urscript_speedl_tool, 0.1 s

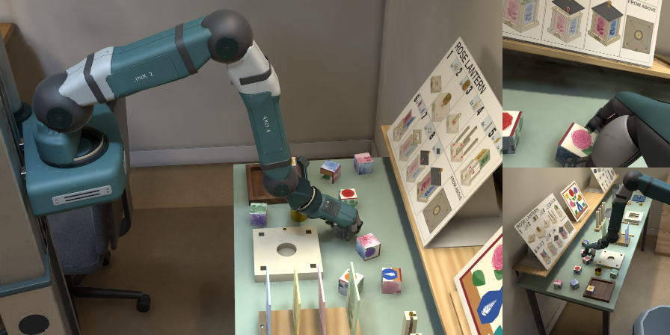R 173 1100 1206, 20 90 39, 90 -1 -44, 23, tips 16 19 125, 15 70 126, 7 43 68. Base. Camera 1129, -2 60 80, 100 4 0

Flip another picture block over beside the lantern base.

speedl(in_tool([0.000, 0.000, 0.000, 0.00, 0.00, 0.00]), a=5)
rq_move(235)
set_thumb([0.000, 0.000, 0.000])
set_index([0.000, 0.000, 0.000])
set_middle([0.000, 0.000, 0.000])
set_base([0.000, 0.000, 0.00])
